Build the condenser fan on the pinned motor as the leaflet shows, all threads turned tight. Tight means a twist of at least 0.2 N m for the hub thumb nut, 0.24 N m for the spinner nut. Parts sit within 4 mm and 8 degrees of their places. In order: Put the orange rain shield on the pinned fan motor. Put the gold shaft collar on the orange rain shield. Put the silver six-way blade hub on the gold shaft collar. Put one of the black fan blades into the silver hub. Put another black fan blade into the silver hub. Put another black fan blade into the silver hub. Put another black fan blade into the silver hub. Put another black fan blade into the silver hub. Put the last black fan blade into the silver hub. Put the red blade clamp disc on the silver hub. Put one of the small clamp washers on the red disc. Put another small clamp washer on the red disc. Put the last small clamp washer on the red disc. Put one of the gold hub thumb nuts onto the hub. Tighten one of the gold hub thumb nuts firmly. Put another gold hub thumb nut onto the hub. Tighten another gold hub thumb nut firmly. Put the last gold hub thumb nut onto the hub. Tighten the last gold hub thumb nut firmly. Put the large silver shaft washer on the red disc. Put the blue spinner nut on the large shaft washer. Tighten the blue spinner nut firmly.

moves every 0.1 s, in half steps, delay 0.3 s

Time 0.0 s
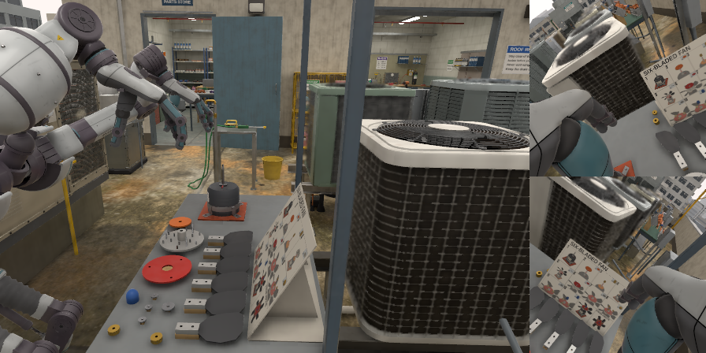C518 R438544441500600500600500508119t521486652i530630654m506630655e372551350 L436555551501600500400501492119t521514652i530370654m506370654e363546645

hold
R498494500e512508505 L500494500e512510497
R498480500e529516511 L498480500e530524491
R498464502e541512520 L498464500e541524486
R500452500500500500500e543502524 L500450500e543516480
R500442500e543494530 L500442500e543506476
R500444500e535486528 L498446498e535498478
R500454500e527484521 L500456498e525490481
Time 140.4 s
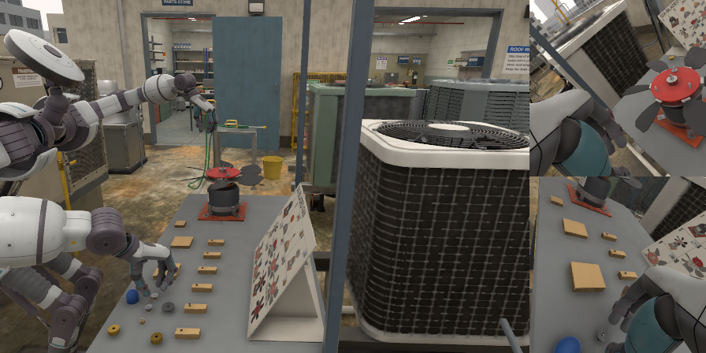C518 R429650451500600500566500575024t521536653i534581655m509580654e315569383 L431579673501600500407501536027t521465653i534419655m509418655e306553728

R493514510502498500500
R489530517
R489540515
R493536508
R498524504
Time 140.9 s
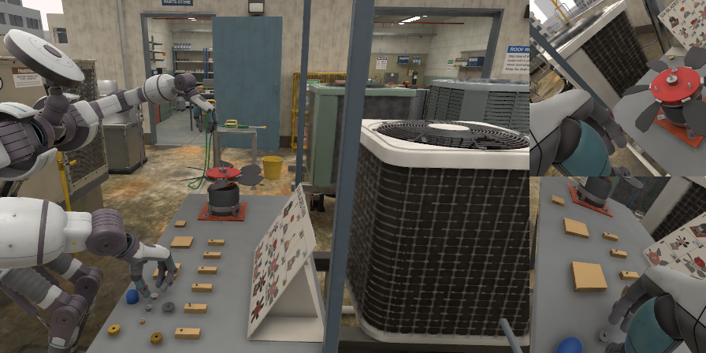C518 R428651452500600501565500576024t521536653i534581655m509580654e315569383 L431579673501600500407501536027t521465653i534419655m509418655e306553728

hold
Ri500499500m500499500
Rt501504500i500495500m500495500
hold
Ri500495500m500495500
Rt500503500i500495500m500495500
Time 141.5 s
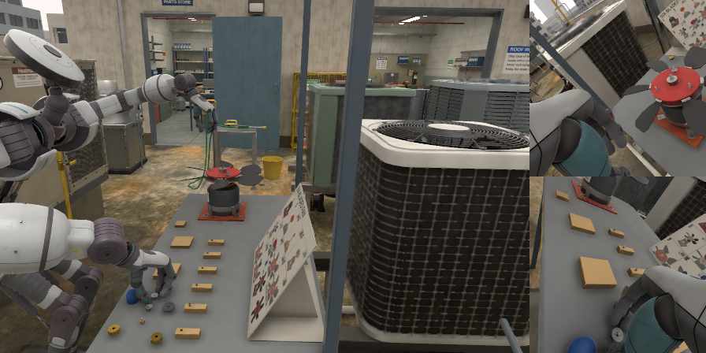C518 R427657454500600500565500576025t521535653i534580654m509580654e317569384 L430579673501600500407501536027t521465653i534419655m509418655e306553728

Rt500503500i500495500m500495500
Rt500504500i500495500m500495500
Rt500504500i500494500m499500500
Rt501500500i500498500m500499500
Rt501503499i499499499m500497499
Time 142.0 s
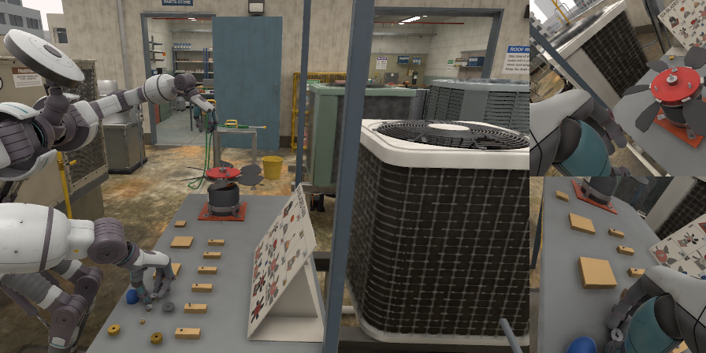C518 R427657454500600500565500576015t521538653i534574655m509573654e317569384 L430579673501600500407501536027t521465653i534419655m509418655e306553728

Rt501507498i499498498m500495498
Rt501509497i499496498
Rt501509498
Rm500495498
Ri499495499
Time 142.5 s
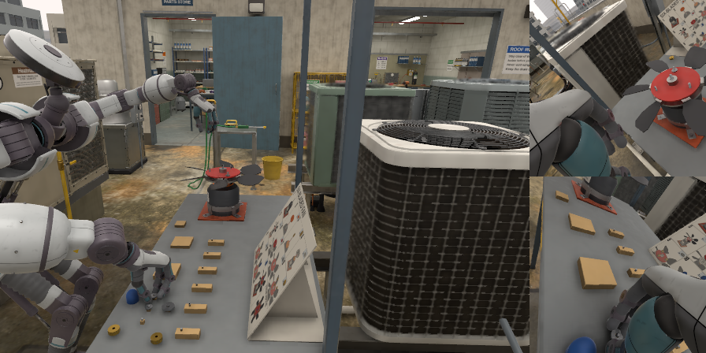C518 R427657454500600501565499576011t521539653i534571655m509571655e317569384 L430579673501600500407501536027t521465653i534419655m509418655e306553728

hold
hold
R500488500
R502472506
R507452535
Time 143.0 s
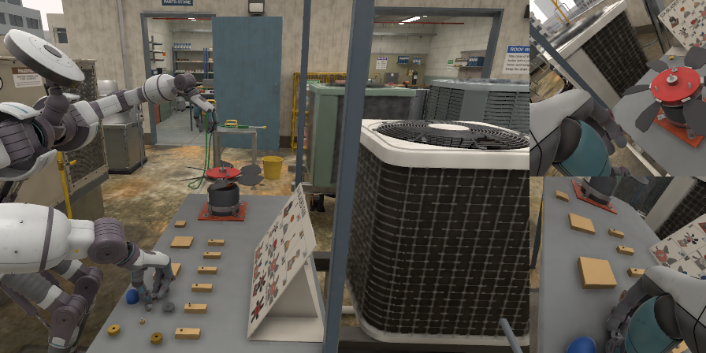C518 R427657454500600501565500576009t522541653i534570655m509570654e317569384 L430579673501600500407501536027t521465653i534419655m509418655e306553728

R515438565
R523430594
R528430608
R530434616
R529436618
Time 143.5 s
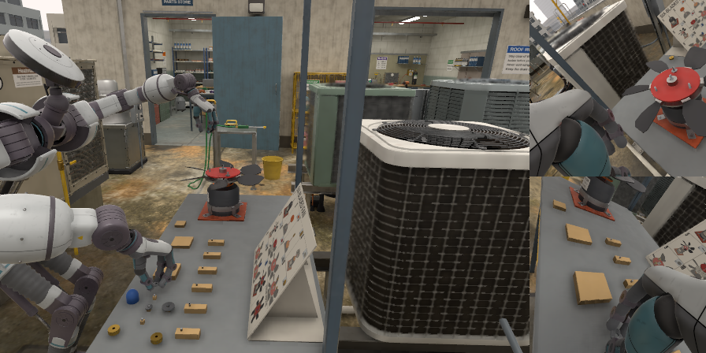C518 R429649460500600501565500576009t522541653i534570655m509570654e320567384 L430579673501600500407501536027t521465653i534419655m509418655e306553728

R529438618e606462526
R529440618e608454532 Le498496498
R529440622e611452540
R529444622t499508497i499496498m499496498e611452548 Le504508500
R531442623e610448556
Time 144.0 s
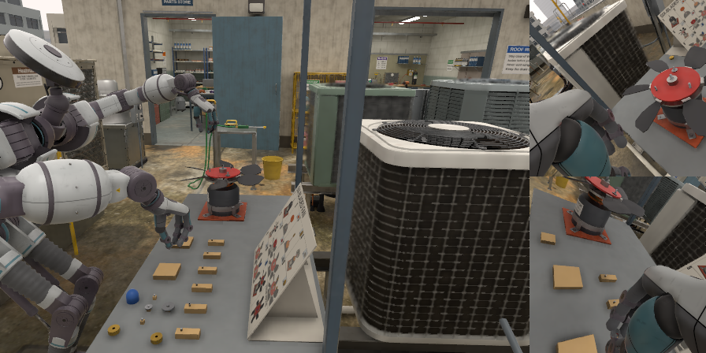C518 R436632489499600500566500576009t522541653i534570655m509570654e342560388 L431579673501600500407501536027t521465653i534419655m509418655e306553728

R531446621e608448564
R531446623e605450572
R529450624e602452580
R529450624e596452585
R529452624e591456593
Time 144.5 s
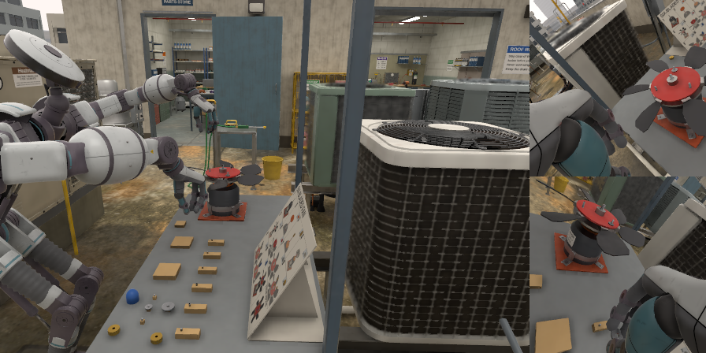C518 R443617520500600500566500576008t521541652i533570654m509570654e371547402 L431579673501600500407501536027t521465653i534419655m509418655e306553728

R531454625e585454598
R531456627e579458602
R531456627e572460608
R529462626e566464611
R531462629e560468613
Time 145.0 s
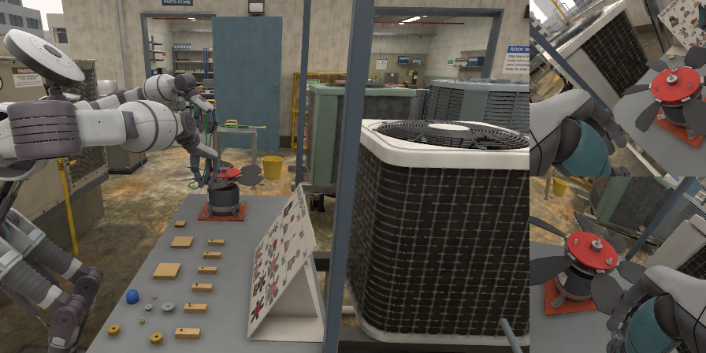C518 R451605552499600500566501576008t521541652i533570654m509570654e396535425 L431579673501600500407501536027t521465653i534419655m509418655e306553728

R531468629e556476618
R533474629e549480620
R533482631e545488624
R533496631e541498625
R531516623e535510621
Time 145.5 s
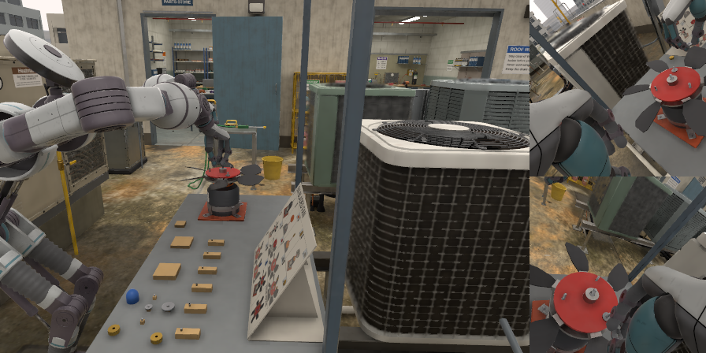C518 R458595584499600500566501576008t521541652i533570654m509570654e412526454 L431579673501600500407501536027t521465653i534419655m509418655e306553728

R525542596e527522594
R517562563e521532564
R510562527e514530529
R506546504
R502526494
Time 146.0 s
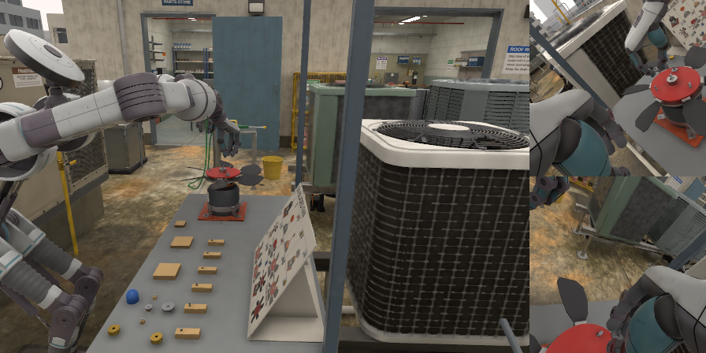C518 R465596616499600499565501576008t521541652i533570654m509570654e422526485 L431579673501600500407501536027t521465653i534419655m509418655e306553728

hold
hold
hold
R500506500
R500510498
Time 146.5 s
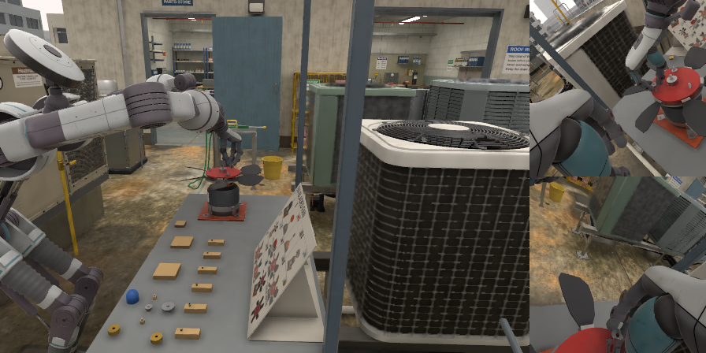C518 R467606619500600500566500575008t521541652i533570654m509570654e424531489 L431579673501600500407501536027t521465653i534419655m509418655e306553728

R500510498
R500508500
R500510500
R500512500
R500510500
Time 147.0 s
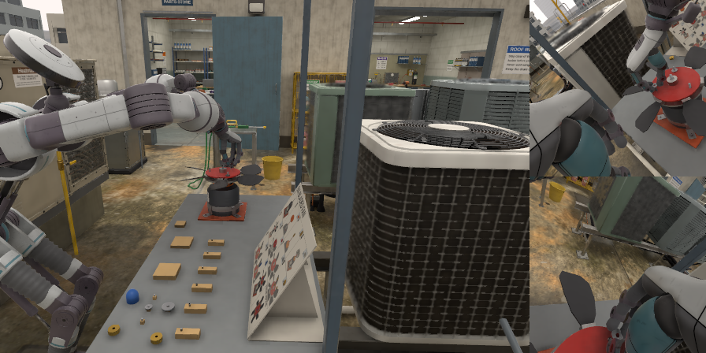C518 R467607619500600500566500576008t521541652i533570654m509570654e424532489 L431579673501600500407501536027t521465653i534419655m509418655e306553728

R500510500
R500508500
hold
hold
hold
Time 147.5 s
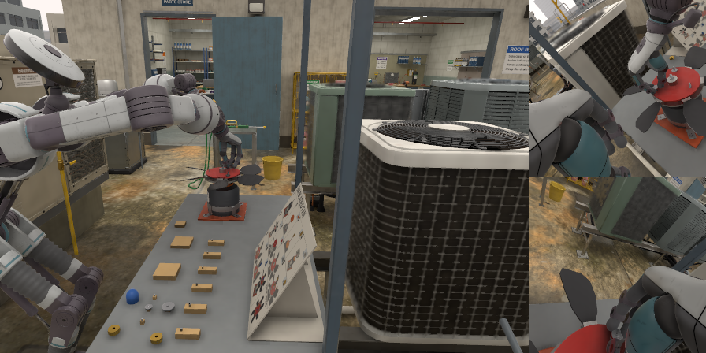C518 R467609619500600500566500576008t521541652i533570654m509570654e424533489 L431579673501600500407501536027t521465653i534419655m509418655e306553728

Rt500504499i500498499m500498499
Rt501500500i500499500m500499500
Rt500499500i500501500m500501500
hold
Rt500499500i500501500m500501500
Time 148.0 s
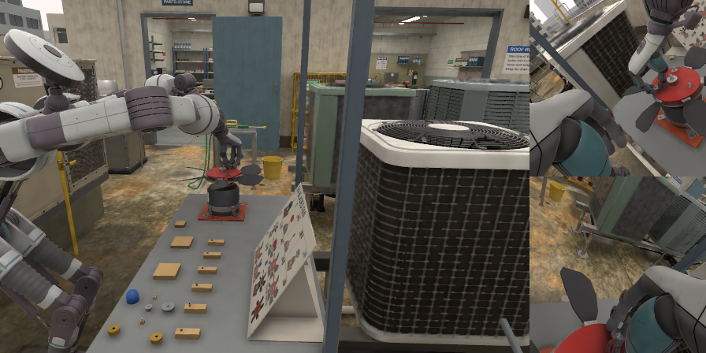C518 R467610619500600500566500576009t521541652i534570654m509570654e424533489 L431579673501600500407501536027t521465653i534419655m509418655e306553728

Rt500499500i500502500m500501500
Rt500496500i500504500m500504500
Rt500496500i500505500
R500500500t500496500i500503500
Ri500501500
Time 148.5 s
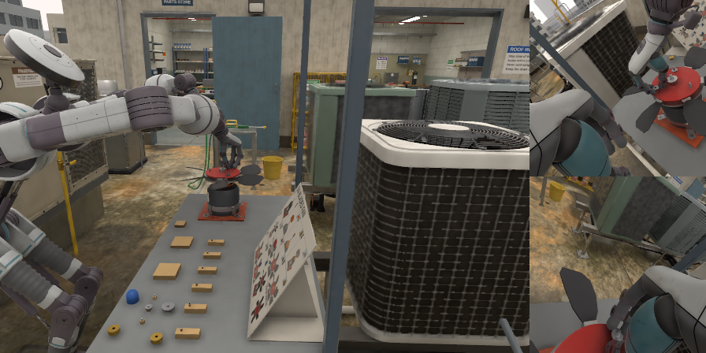C518 R467610619500600500566500576012t521539652i534572654m509572655e424533489 L431579673501600500407501536027t521465653i534419655m509418655e306553728

R500490500i500499500
R500474500t500501500
R499452490t500499500i500504500m500504500e491472489
R494432473500498500500t500500501i500505500m500505500e484460471
R486430441500494500500e479466436
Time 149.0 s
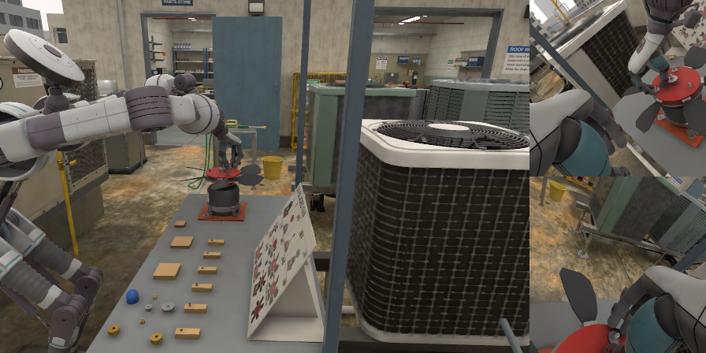C518 R467609619500600500566500576020t521535652i534576654m509575654e424533489 L431579673501600500407501536027t521465653i534419655m509418655e306553728

R479446402500488500500t501501501e473484398
R473474372500478500500e467508369
R472492362500470502500e462526361
R472508360500464502500e458544363
R472518362500458502500e453556368
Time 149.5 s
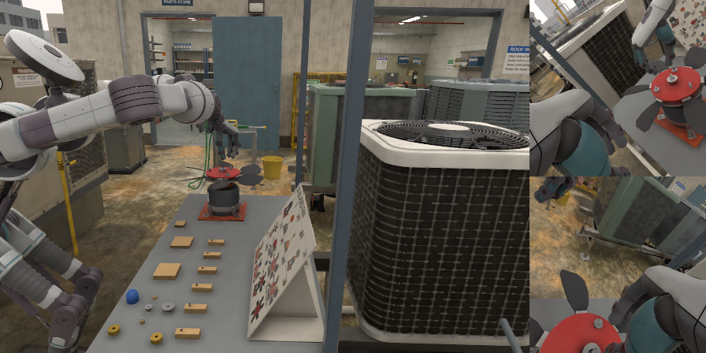C518 R464595605501600500561500579025t521535653i534580654m509580655e420526477 L430579673501600500407501536027t521465653i534419655m509418655e306553728

R470526363498456502500e451564378
R470530363498454504500e448568390
R470534363498454504500e443568398
R472538362500454504500e441564407
R472538364500454502500e440552417
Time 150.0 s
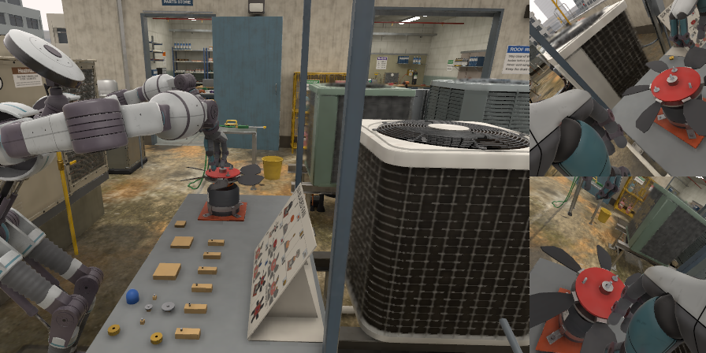C518 R457597574501600500535499594024t522535653i534580654m509580655e409537442 L431579673501600500407501536027t521465653i534419655m509418655e306553728

R472540366498454502500e439550427
R470546365498454502500e442548438
R474544366498454502500e444536446
R472548366498454504500e445528452
R472546368498454504500
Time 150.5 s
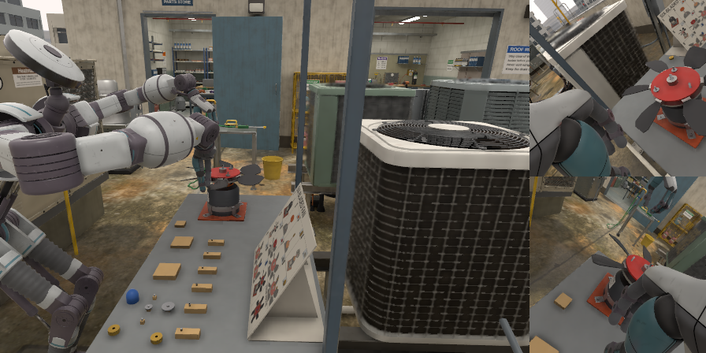C518 R449606536501600501491499600024t522535653i534580654m509580655e394552419 L430579673501600500407501536027t521465653i534419655m509418655e306554728

R472552368496454502500
R472552368496454502500e454522467
R472554368498452502500e458514471
R471554370498452502500e458514473
R473556370496454502500e462516477
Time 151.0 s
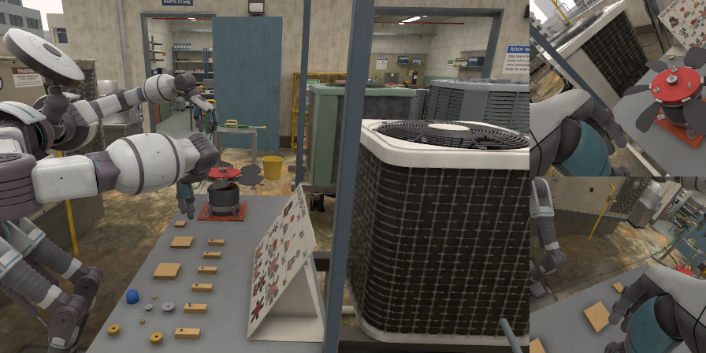C518 R443616506501600501457499590024t522535653i534580654m509580655e379560406 L430579673501600500407501536027t521465653i534419655m509418655e305553728

R473558370496458502500e463512479
R471562372496462502500e461514479
R471564372496468502500e459512479
R473564382498478502500e455512479
R476568394498486502500e463512483
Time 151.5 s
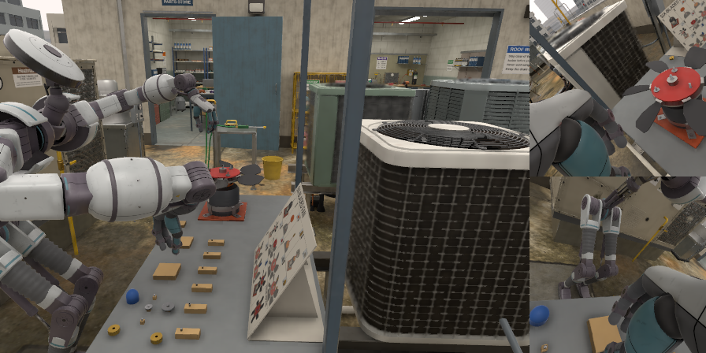C518 R435631470500600502423499564024t522535653i534580654m509580655e368564399 L430579673501600500407501536027t521465653i534419655m509418655e306553728

R484562423e473506488
R491552457e488508495
R497534486496498500500e500506500
hold
hold
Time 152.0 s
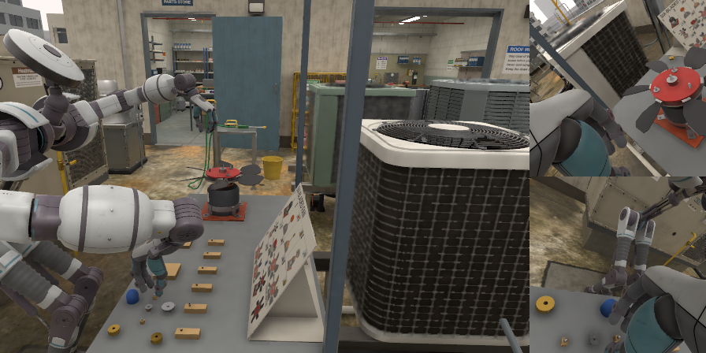C518 R430647445500600502415499552024t522535653i534580654m509580655e358567394 L430579673501600500407501536027t521465653i534419655m509418655e306553728

R500500500
hold
hold
R495516492
R489530485
R487538487
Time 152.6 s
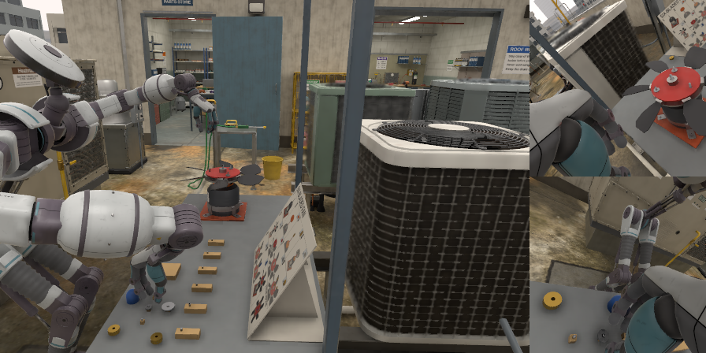C518 R430650444500600500414500552024t522535653i534580654m509580655e358567394 L430579673501600500407501536027t521465653i534419655m509418655e306553728

R492534493
R498522498
hold
hold
Rt499502500i500499500m500498500
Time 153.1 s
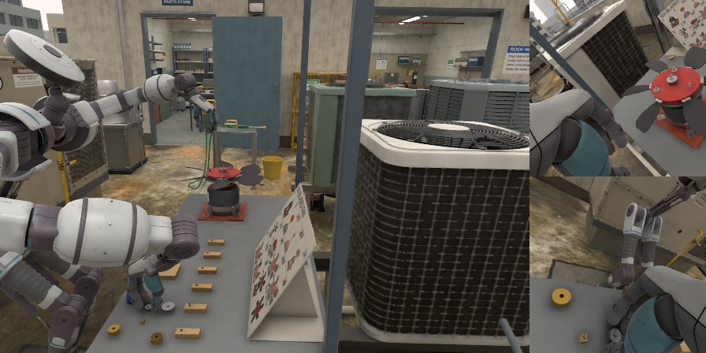C518 R428655442500600500414500552024t522535653i534580654m509580655e357569393 L430579673501600500407501536027t521465653i534419655m509418655e306553728

Rt499505500i500496500m500495500
hold
Rt500506500i500496500m500495500
Rt500507499i500496500m500495500
R498506500t500507499i500496500m500495500
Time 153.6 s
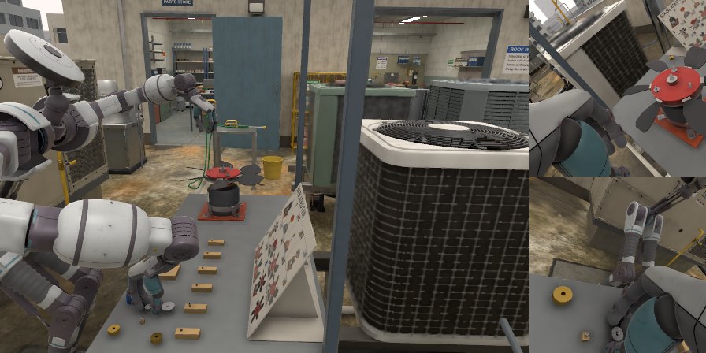C518 R428657442500600500414500552023t522536653i534580654m509579655e357569393 L430579673501600500407501536027t521465653i534419655m509418655e306553728

Rt500506499i500496500m500495499
Rt500501499i499500500m500499499
Rt500504499i499499500m500498499
Rt501508498i499498499m500497499
Rt501510497i500496498m500496498
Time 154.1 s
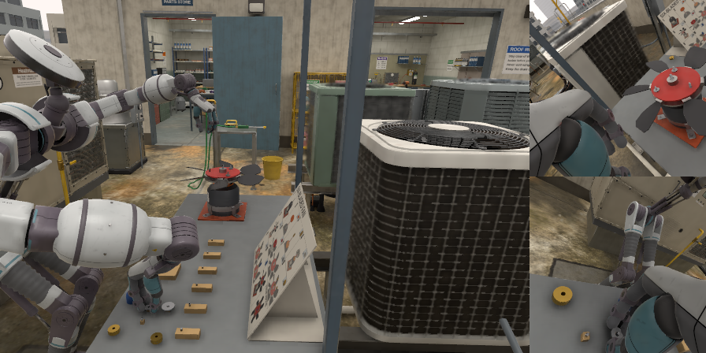C518 R428657442500600500414501552011t521541654i534574655m509572655e357569393 L430579673501600500407501536027t521465653i534419655m509418655e306553728

Rm500496498
Rt501509498m500495498
hold
hold
R500488500
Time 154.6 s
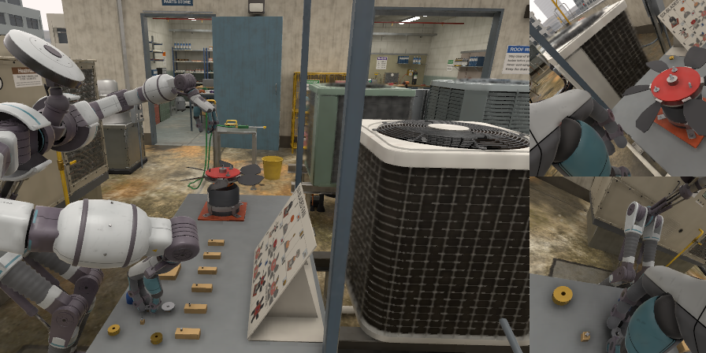C518 R428657442500600500414500552009t522543653i534573654m509572654e357569393 L430579673501600500407501536027t521465653i534419655m509418655e306553728

R500466504502502502500
R502432526502504502500
R506408553500508500500
R510402583500514500500e514480505
R513410603500520500500e523480510
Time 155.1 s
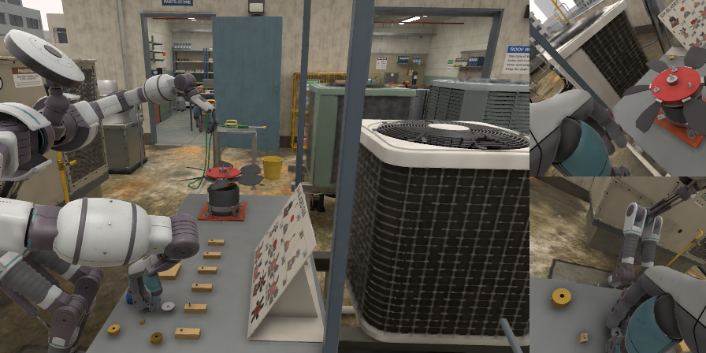C518 R428654442500600500415500552008t522543653i534573654m509571654e356569393 L431579673501600500407501536027t521465653i534419655m509418655e306553728

R513424617500528500500e533480514
R515434623500534500500
R515440629502538502500
R514444633504540500500
R514450635504540500500e542486523
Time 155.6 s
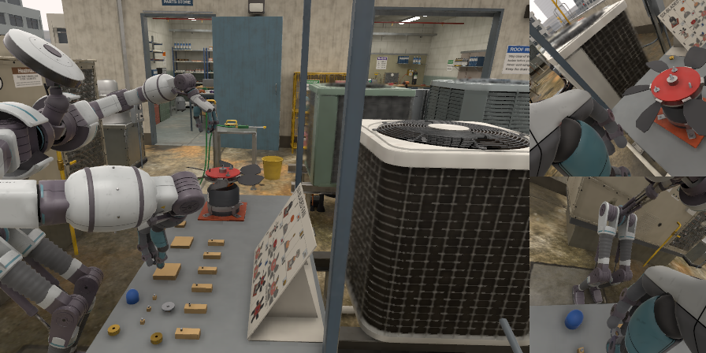C518 R430632463500600499423501564008t522543653i534573654m509571654e360564395 L430579673501600500407501536027t521465653i534419655m509418655e306553728

R514454635502540500500e548482528
R516458638502540500500e550480530
R516462640502540498500e556486536
R516460640504538498500e555480538
R516466640504538498500e561476547
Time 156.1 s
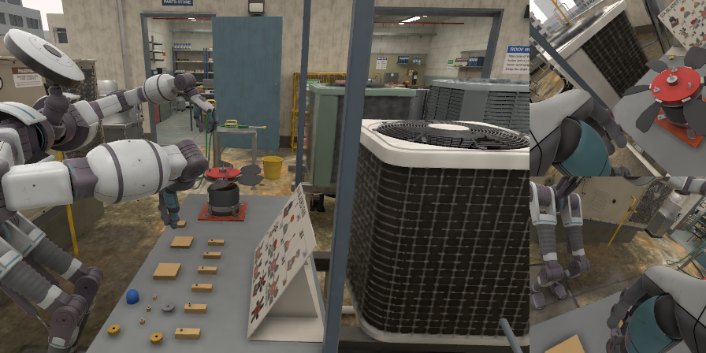C518 R433618496499600499448501586008t522543653i534573654m509571654e371561401 L431579673501600500407501536027t521465653i534419655m509418655e306553728

R516466640502540498500e564472553
R514470641502540498500e568470561
R516472644502540498500e569466567
R518472644502540498500e569456575
R516478644502540498500e570452587
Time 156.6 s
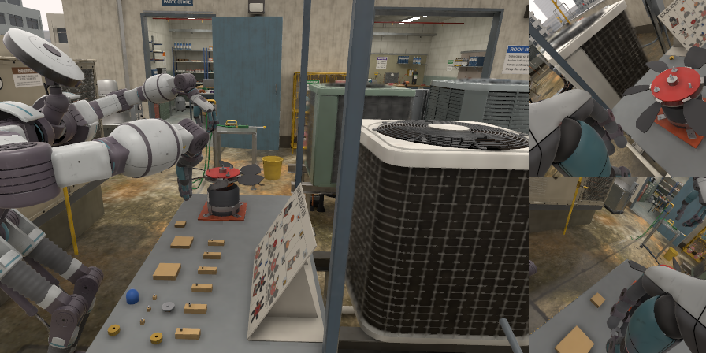C518 R437609530499600498480501598008t522543653i534573654m509571654e387555412 L431579673501600500407501536027t521465653i534419655m509418655e306553728

R514478643502538496500e567450595
R514480643502536496500e565446605
R516484644502534498500e562446617
R517490646502528498500e559454627
R516498640502520498500e553468628
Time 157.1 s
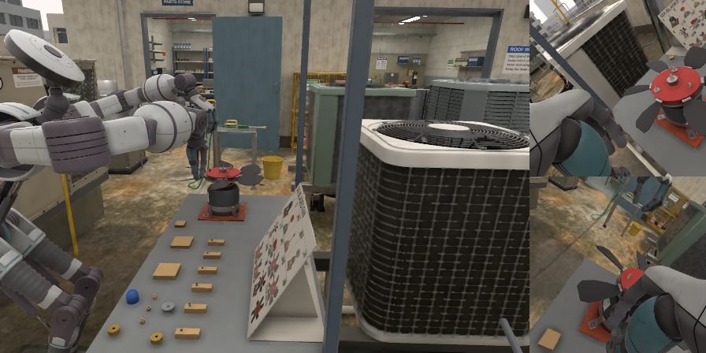C518 R440602566499600498514502599008t522543653i534573654m509571654e405544434 L431579673501600500407501536027t521465653i534419655m509418655e306553728

R513506619502512496500e540480607
R510516589502506496500e530498584
R506528549e519512547
R505534516e509514517
R504524500
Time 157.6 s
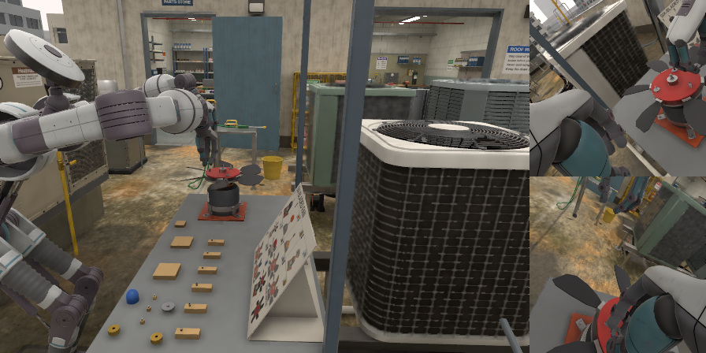C518 R444600600499600498535502594008t522543653i534573654m509571654e419533464 L431579673501600500407501536027t521465653i534419655m509418655e306553728

hold
hold
hold
hold
R500504500
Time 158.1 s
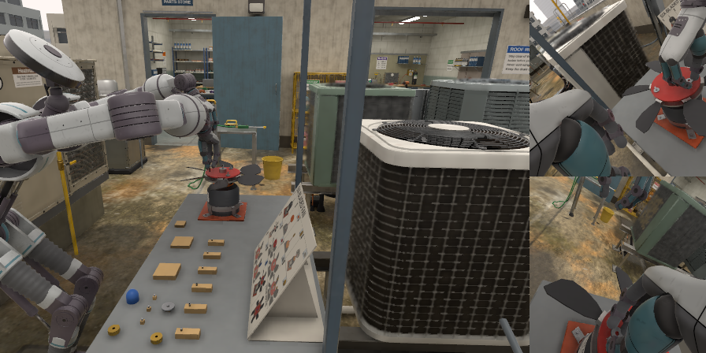C518 R445606606500600499536501593008t522543653i534573654m509571654e421535470 L431579673501600500407501536027t521465653i534419655m509418655e306553728

R500506500
R500508500
R500508500
R500510500
R500510500
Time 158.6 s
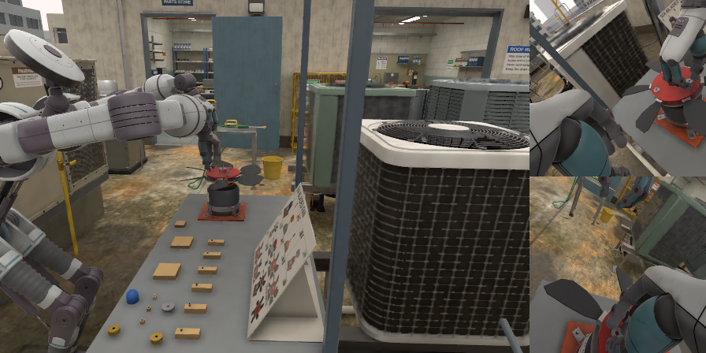C518 R445606607500600499536501593008t522543653i534573654m509571654e421536470 L431579673501600500407501536027t521465653i534419655m509418655e306553728

R500512500
R500512500
hold
hold
hold
